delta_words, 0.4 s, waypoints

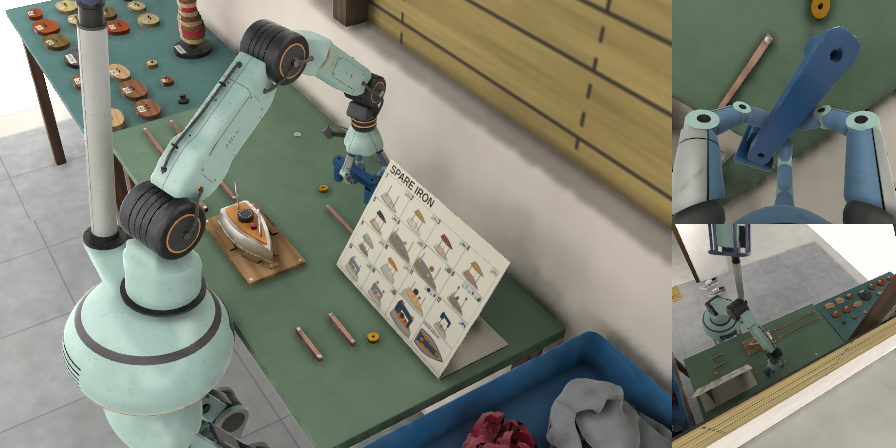R 65 1149 1591, 1 100 0, 73 0 68, 31, tips 0 -26 132, 18 12 132, -19 12 131. Base. Camera 1246, 0 63 78, 100 0 0

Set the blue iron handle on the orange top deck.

R left 36 up 34 near 14 ccw 21 close 15t500506498i498494498m501495499 B500500500
